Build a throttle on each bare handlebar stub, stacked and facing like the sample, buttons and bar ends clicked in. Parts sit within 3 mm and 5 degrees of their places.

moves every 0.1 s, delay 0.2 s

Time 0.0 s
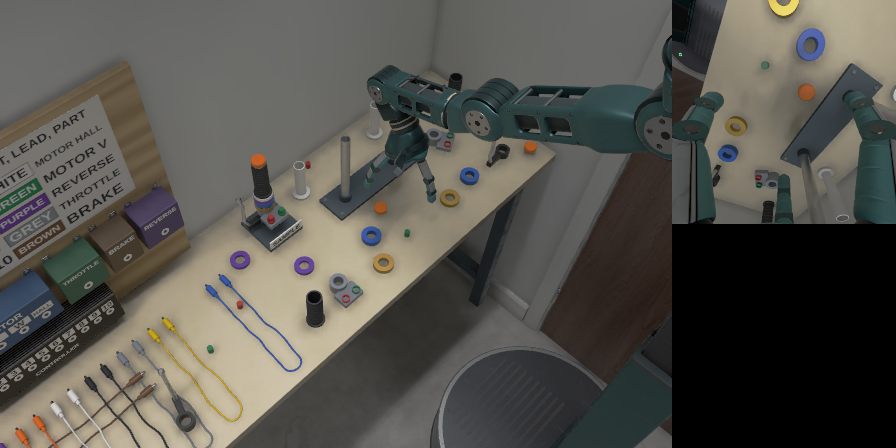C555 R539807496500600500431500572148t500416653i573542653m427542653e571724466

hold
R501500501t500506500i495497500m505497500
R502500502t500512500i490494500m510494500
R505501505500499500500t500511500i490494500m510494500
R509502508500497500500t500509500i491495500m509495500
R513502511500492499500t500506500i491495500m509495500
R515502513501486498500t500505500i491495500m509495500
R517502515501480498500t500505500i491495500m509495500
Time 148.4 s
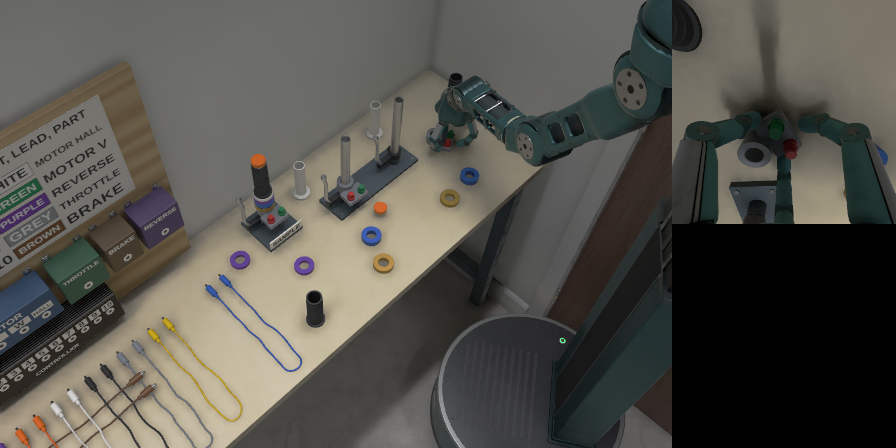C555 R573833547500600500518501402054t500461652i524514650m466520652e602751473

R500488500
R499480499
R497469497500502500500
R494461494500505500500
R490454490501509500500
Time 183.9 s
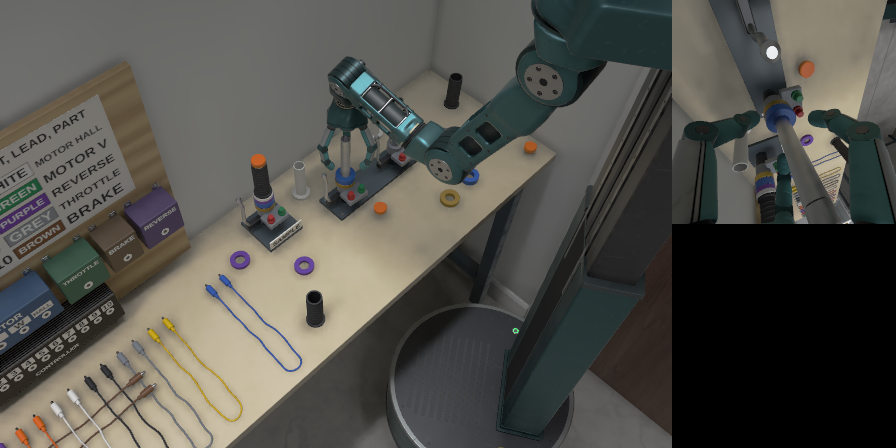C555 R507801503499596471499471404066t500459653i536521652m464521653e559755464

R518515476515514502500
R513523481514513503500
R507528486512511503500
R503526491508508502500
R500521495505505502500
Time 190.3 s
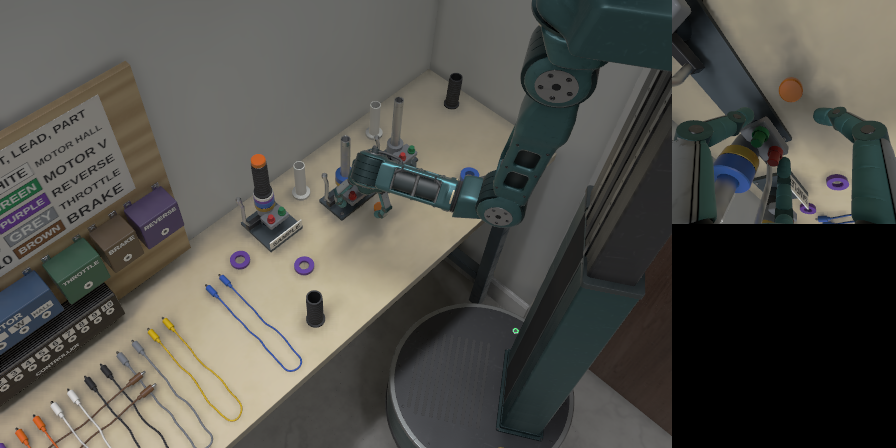C555 R516821491489599512472508404080t500452653i541524653m458524653e580762445

R495478489499498499500t500505499i494497499m506497499
R489481484499497498500t500502500i499499500m502499500
R482487478499496497500
R474497472498496497500t500499500
R469506468497495497500
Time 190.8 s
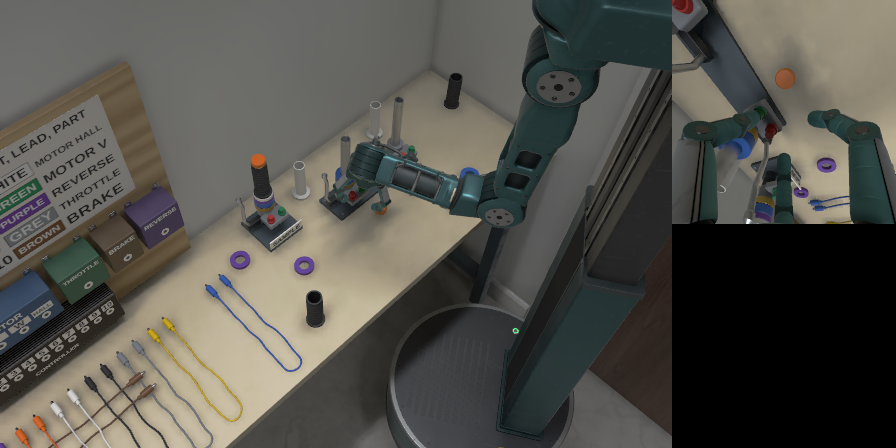C555 R515812486490599511474508404065t500459652i535520652m465520652e579762445

R467515469497494496500
R466521472497494496500
R467523474496494497500
R468524476496494498500
R471522480496495498500
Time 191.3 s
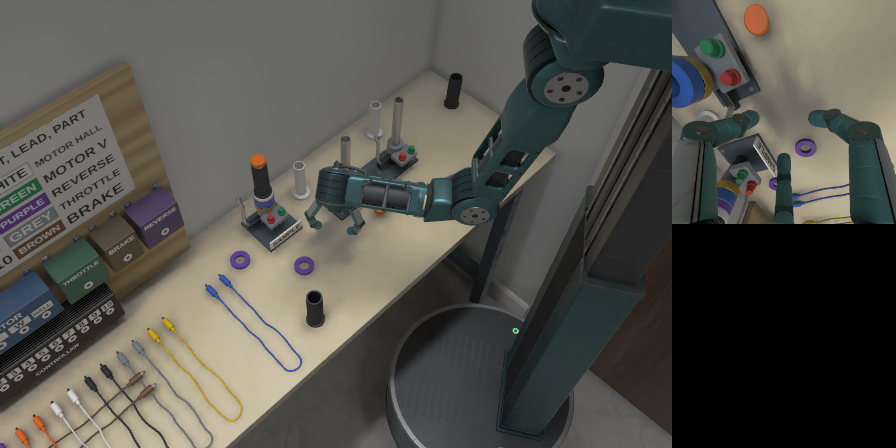C555 R499816470496600506484506401067t500458652i536521653m464521653e564759445

R475519483497496498500
R482515487
R488512491499499500500
R493508495
R497504498
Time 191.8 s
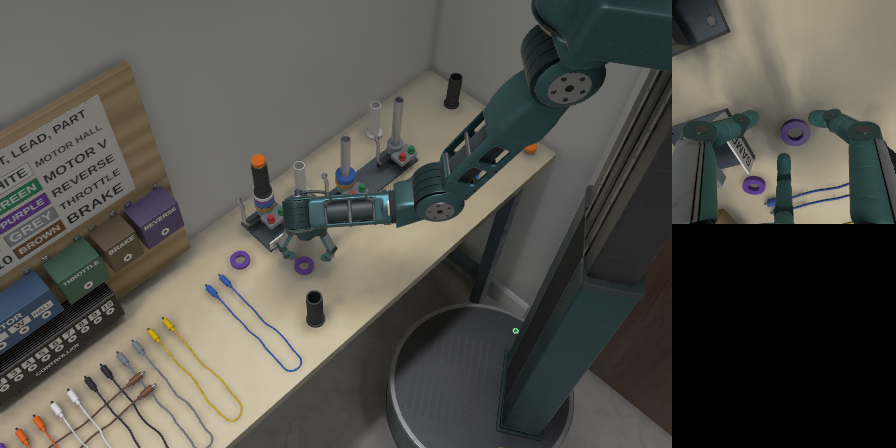C555 R484827460500600501492501400067t500458652i536521653m464521653e547753443

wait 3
R500500500
hold
hold
R500501500
R500504500
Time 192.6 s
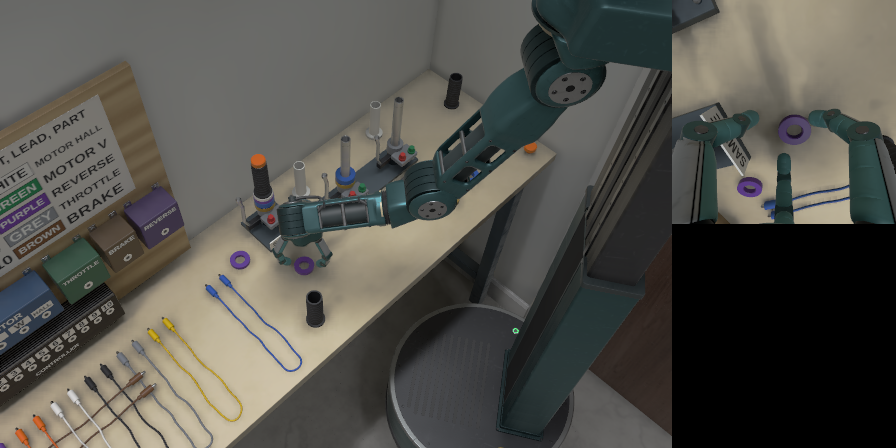C555 R483830458500600500493500400067t500458652i536521653m464521653e544752443

R500508500
R500511500t500503500i497499500m503498500
R500509500t500508500i493496500m508495500
R500505500t500503500i498499500m502499499
R500502500t500504499i494496498m506496498
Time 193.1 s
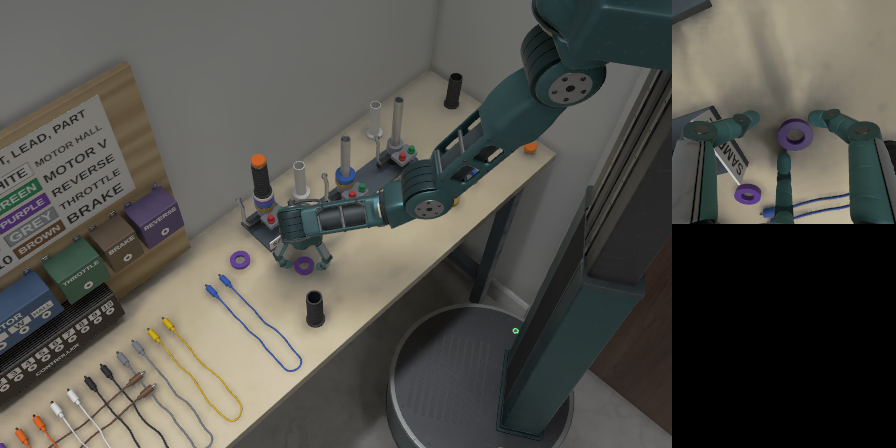C555 R483833458500600500493500400064t500460652i535520653m465520653e543751443

R501502500t500507498i491495497m510494497
Ri491495498
hold
hold
hold
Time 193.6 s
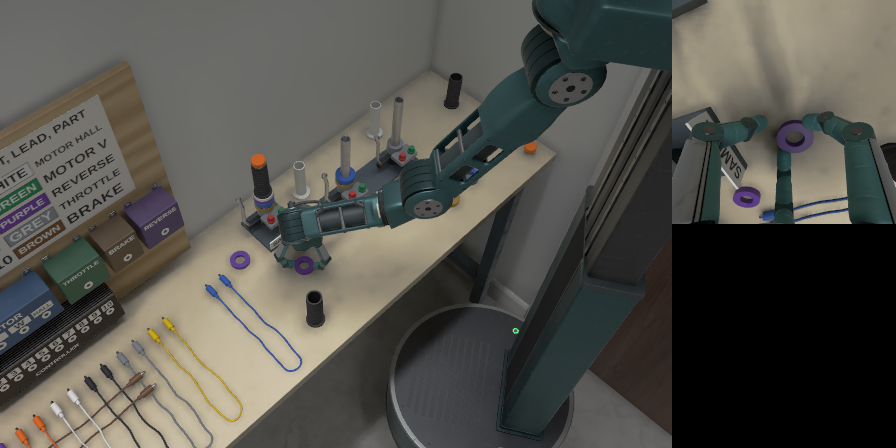C555 R482834458500600500493500400048t500470651i529517651m472516651e542750442

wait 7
R500499500
R500497500
R500490500
R500483501
R502475505500499500500
R504469509
R505463515500498500500
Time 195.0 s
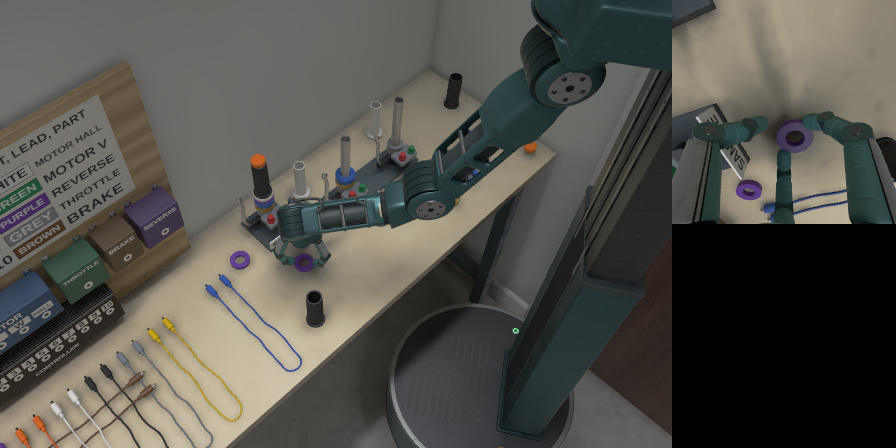C555 R482830458500600500493500400047t500470650i529517652m472516652e544752443

R506459520500496499500
R508457523501496499500
R509457525501496499500
R510457527500496499500
R511458528500496499500
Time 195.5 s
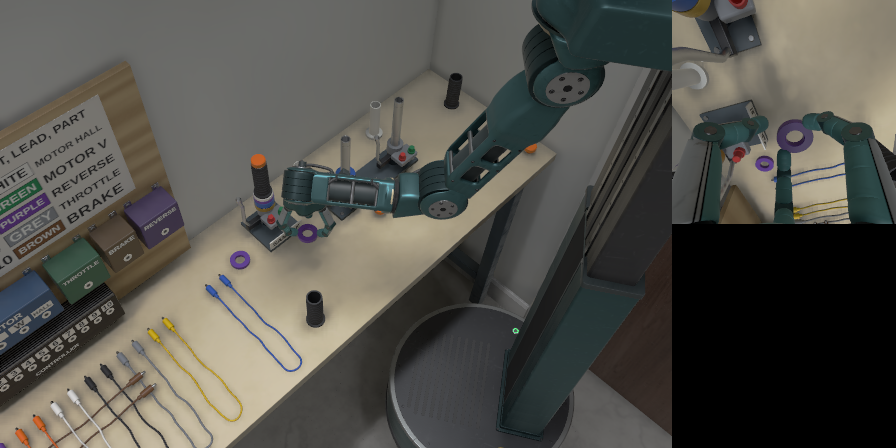C555 R485810467500600500498500400047t500470650i529517652m472516652e551755445

R514461530500496499500
R516464531500496500500
R517467532500496500500
R518469533500497500500
R517474531499497500500
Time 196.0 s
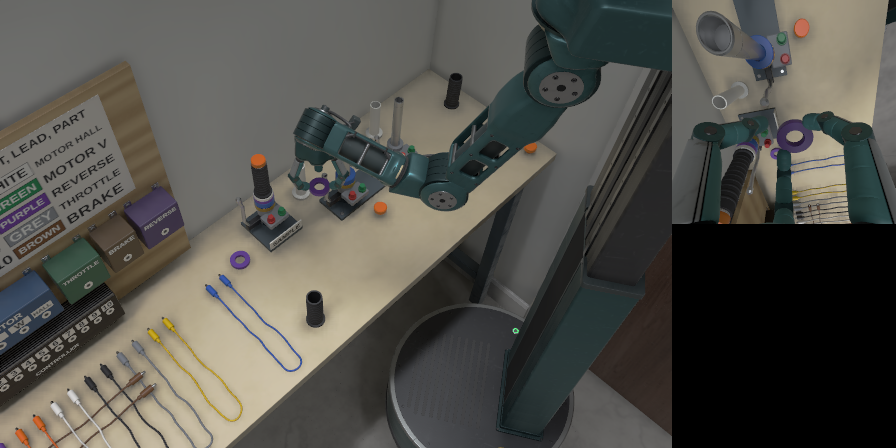C555 R492788482501600500505500400047t500470650i529517652m472516652e552755451

R516480526
R513486520500499500500
R509491515
R506495510
R503498505
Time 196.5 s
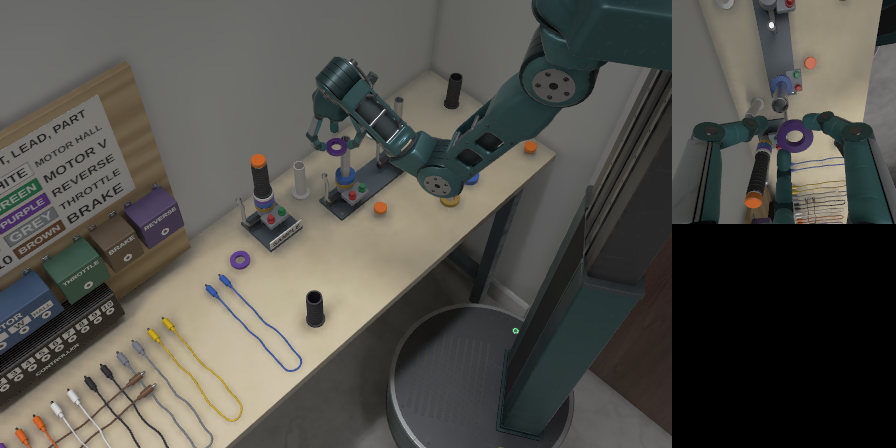C555 R501775497500600499510499400047t500470650i529517652m472516652e553754458

hold
hold
R500500500
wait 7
R501500502
R502500504
R504502508501499499500
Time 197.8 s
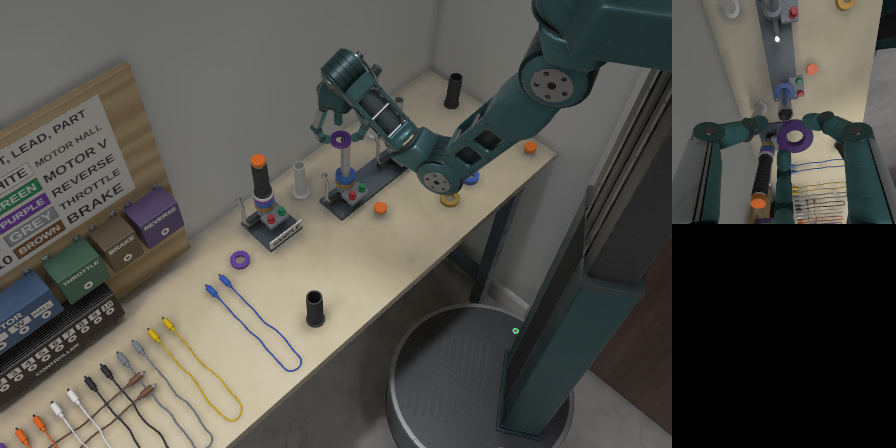C555 R503774500500600499510499400047t500470650i529517652m472516652e553754459

R505503512
R505506511
R504508508
R502509503501500499500
R500509501
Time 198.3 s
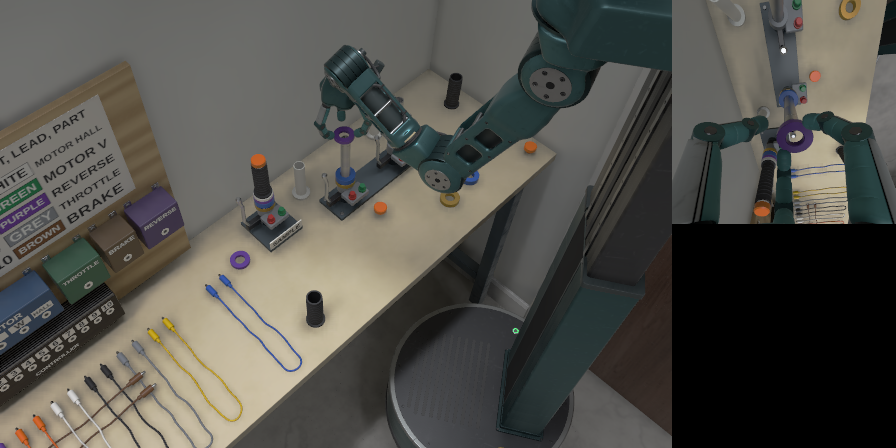C555 R505775505501600500511500401047t500470650i529517652m472516652e554755461

R500509500500500501500
R501509500500500503500
R501509500499500505500
R501508500499500508500
R502508500499500511500
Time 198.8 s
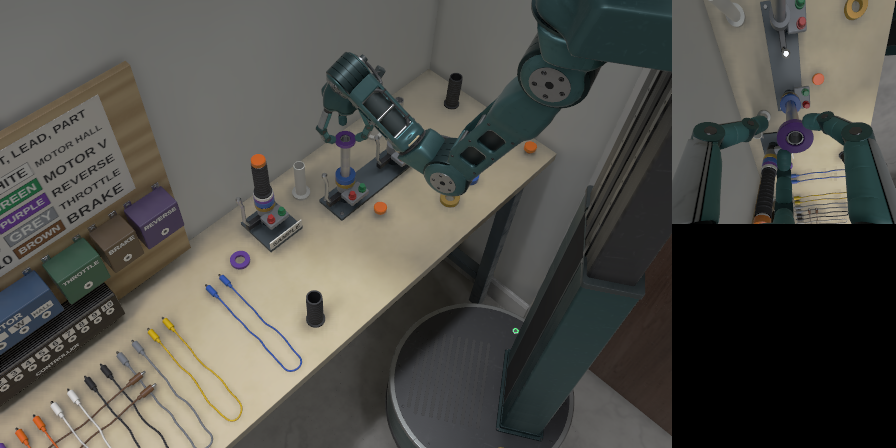C555 R505781506500600501511501401047t500470650i529517652m472516652e557756459

R502509500499500512500
R501510501498500510500
R501512501496500506500
R500514501493499503500
R499515501491498500500
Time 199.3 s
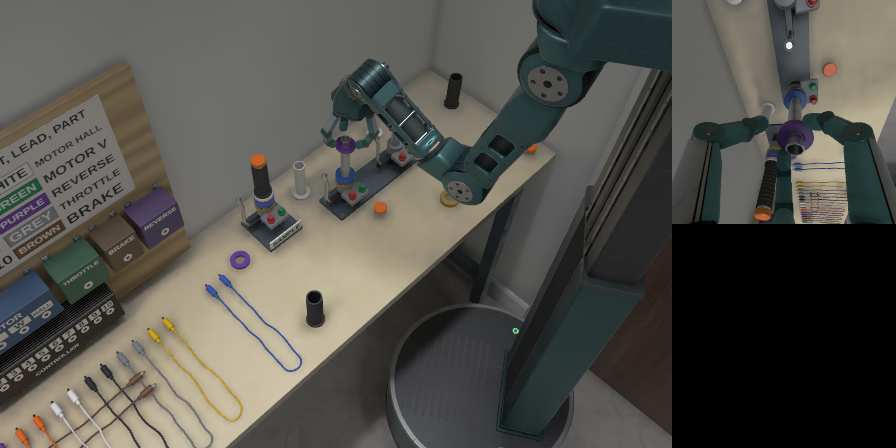C555 R506785506482598498511500401047t500470650i529517652m472516652e566759457

R498517502488497496500
R498517502486497493500
R498517502486497491500
R498516501487498490500
R498515501488499490500
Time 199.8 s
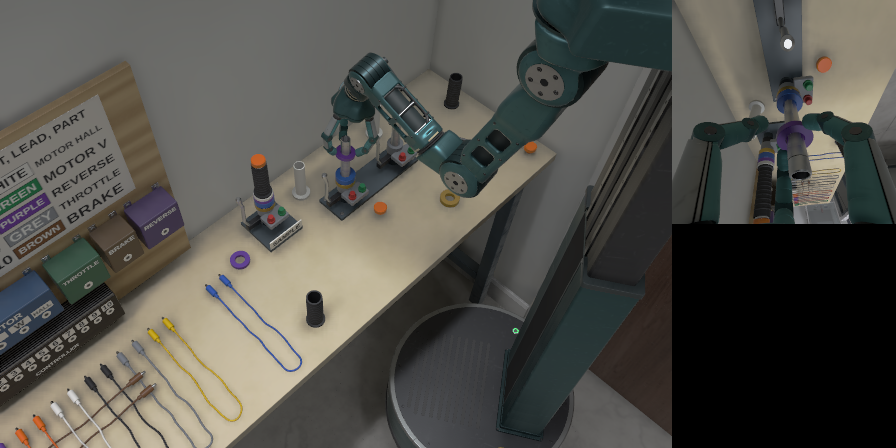C555 R505793506485597479514481403047t500470650i529517652m472516652e564757461

R499513501489499491500
R499513500491499492500
R499514500494500493500
R500517500497500496500
R500519500
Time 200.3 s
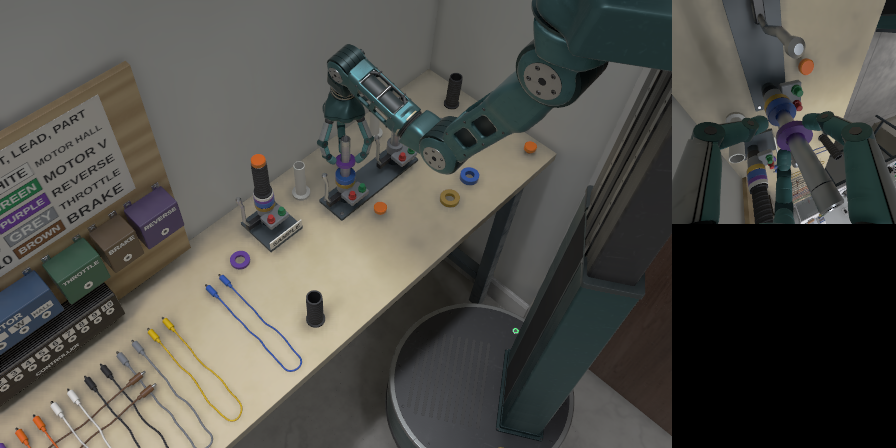C555 R505801506503591458511458410047t500470650i529517652m472516652e554752471

R500516500
R500512499501500500500
R500508499
R500505500
R500503500
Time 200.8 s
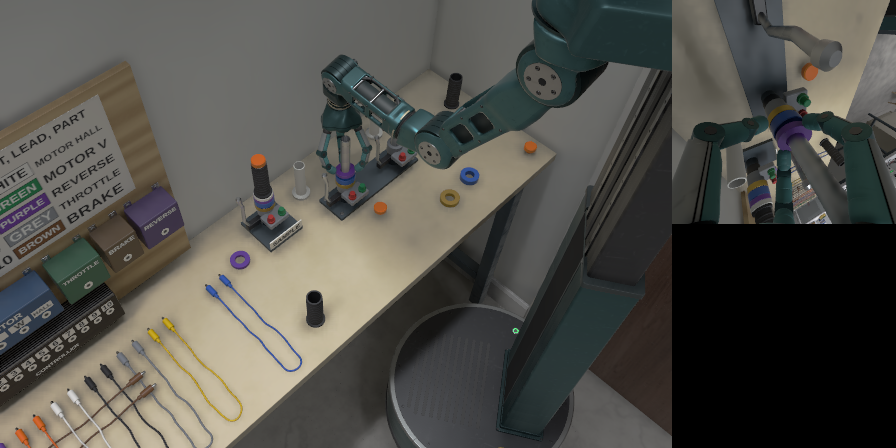C555 R505809506506589455510455411047t500470650i529517652m472516652e553751472

hold
hold
hold
hold
hold
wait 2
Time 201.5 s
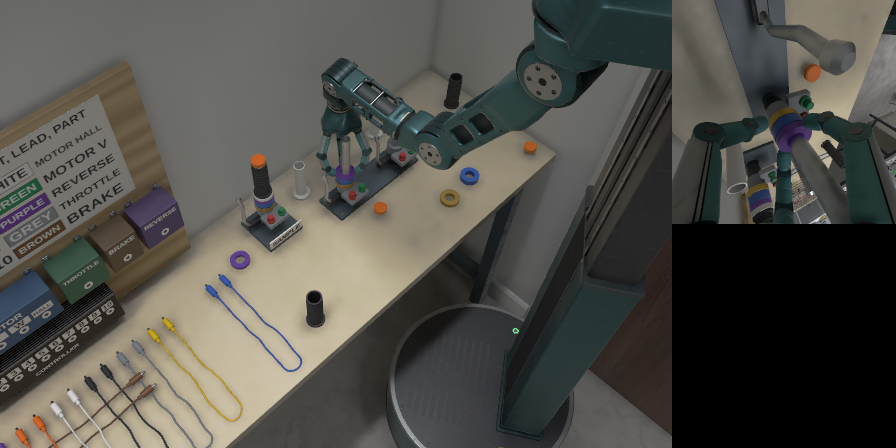C555 R505810506506589456510455411047t500470650i529517652m472516651e553751472

hold
R500500500t500498501i495497499m504498499
Rt500494501i500500499m499501500
Rt500491502i505503500m494503501
Rt500491501i506503500m493504501
Ri505503501m494504501
Rm497502500
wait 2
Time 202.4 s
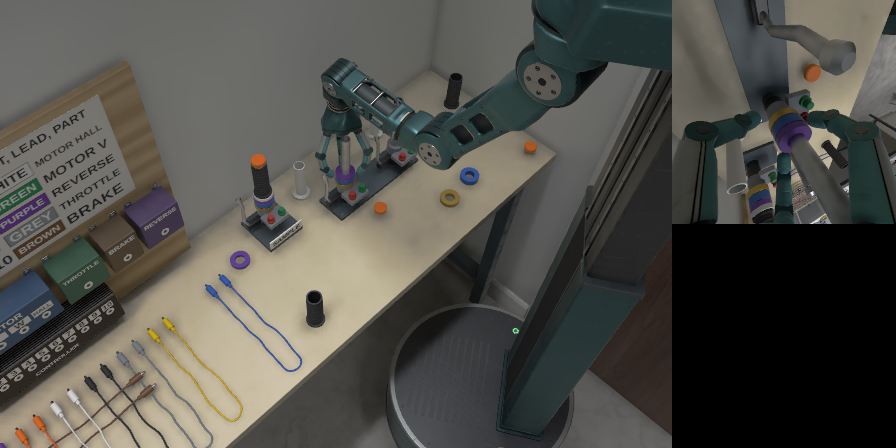C555 R505810506506589456510455411064t500460652i535520652m465520653e553751472

hold
R500498501
R500495502
R500489506
R500483510
R504475516501500500500
R510470522502501500500
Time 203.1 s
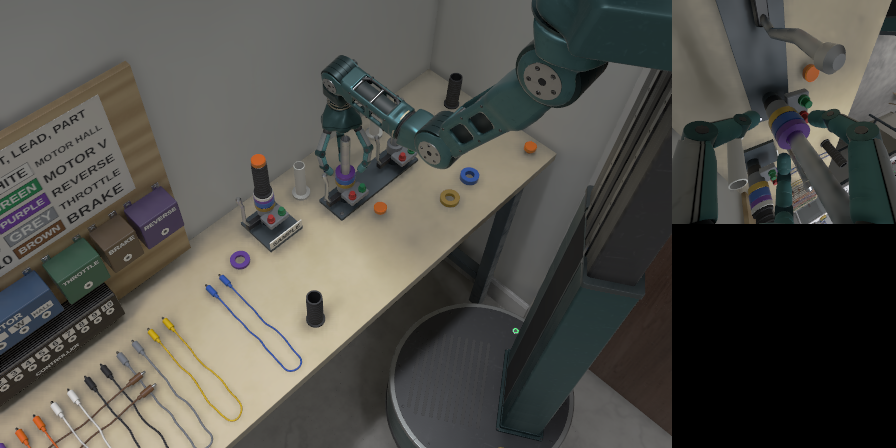C555 R505808507506589456510455411065t500459652i535520653m465520652e553750473

R517465527506505500500
R523464530509510499500
R528464528512515497500
R530466526514519497500
R533469521515520498500
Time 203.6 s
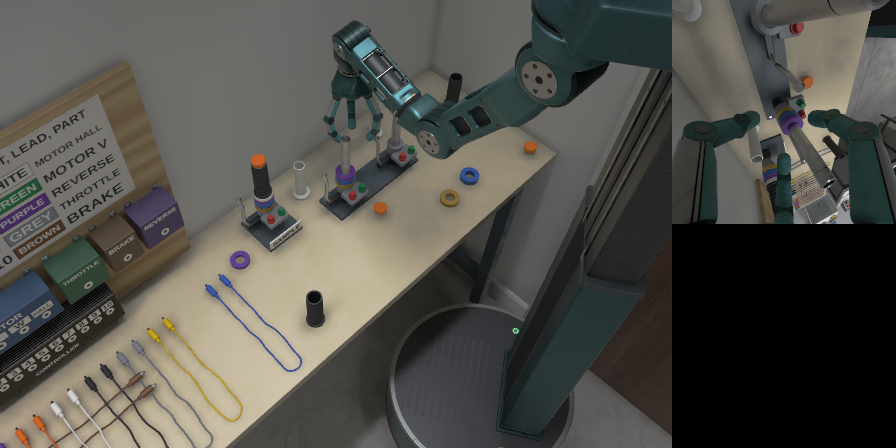C555 R512792519503593463503463407065t500459652i535520653m465520652e554749477

R536474515514519498500t500498500i502501500m498501500
R538482505511518499500
R538491495509518500500
R538503483508518499500
R538514476507520499500
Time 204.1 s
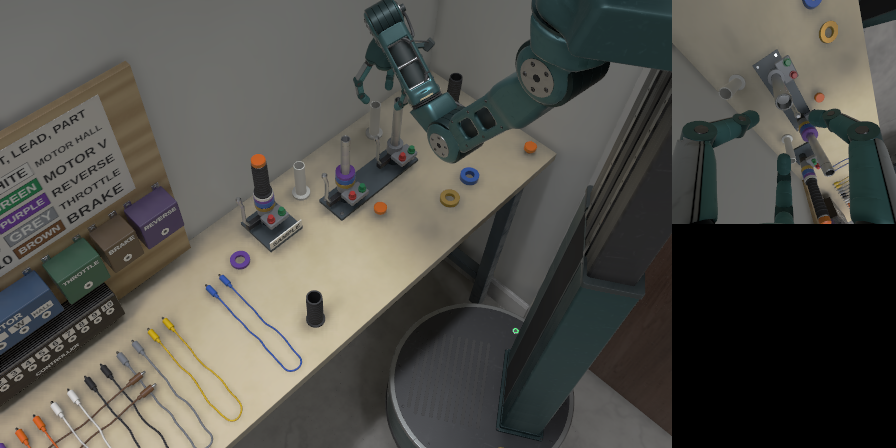C555 R530776530497599488468487406067t500458652i536521653m464521652e560752476

R537525472505521499500
R535532472503522499500
R532537475501522499500
R530540478500522499500
R529543481498522498500
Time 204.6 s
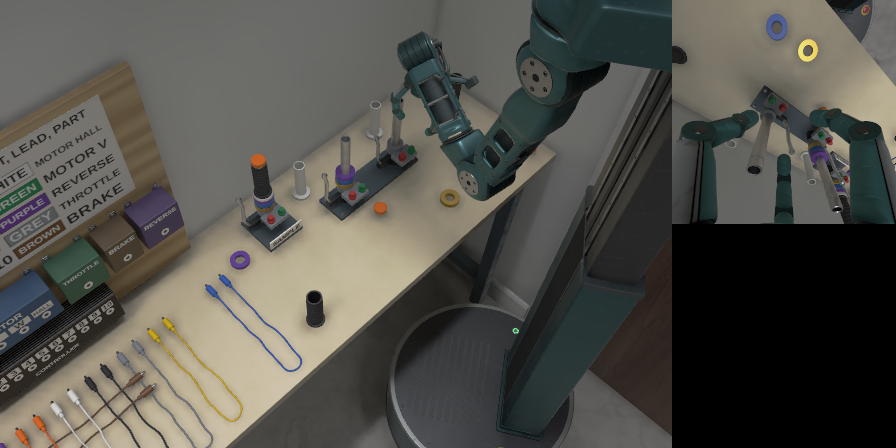C555 R550785518495600501435498424069t500458652i537521653m463521652e575760458

R527544483498522497500
R525545484498522498500
R524545485499521498500
R521542487499517498500
R517538490500512499500
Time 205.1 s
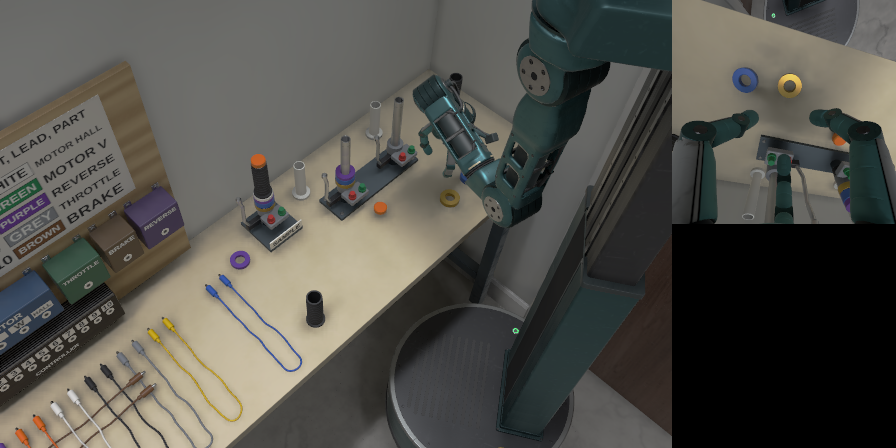C555 R565808508498600500410499456069t500458652i537521653m463521652e584762444

R512531494500507499500
R507523496500503500500
R503513499500501500500
R501507499
hold
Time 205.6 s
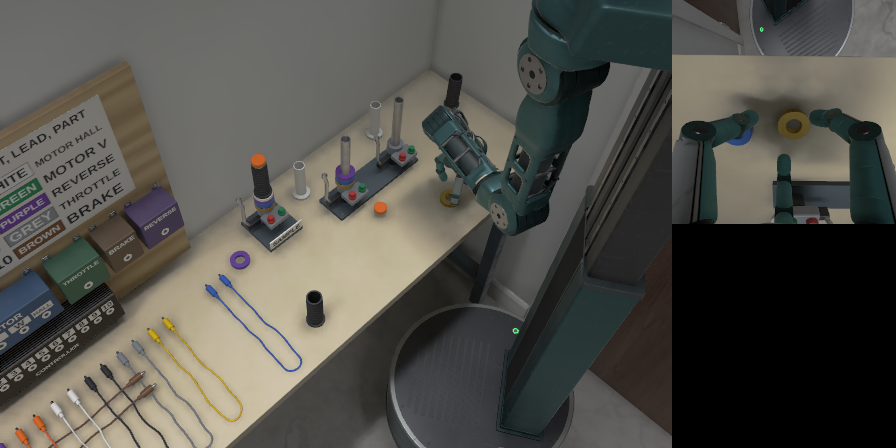C555 R573827503500600500403500475069t500458652i537521653m463521652e587762441

hold
hold
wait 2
R500502500
R500504500
R500509501501501500500
